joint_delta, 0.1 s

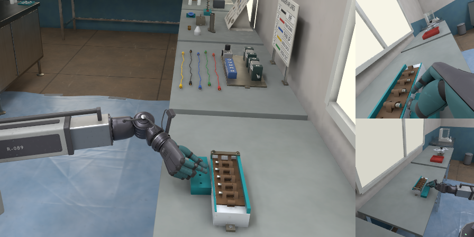R joints 49 94 97 -61 -57 146, 419 -653 950, 45 -79 -42, -88 -47 -4, 0, tips 15 35 122, 16 59 122, 6 36 86, -8 32 78, -18 32 70. Torso joints 479. Base. Camera -461 -1048 1583, 78 44 -44, 50 -86 4

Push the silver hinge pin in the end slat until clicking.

R497492505496503509500t500500501i500499500m500500500r500499500l500500501
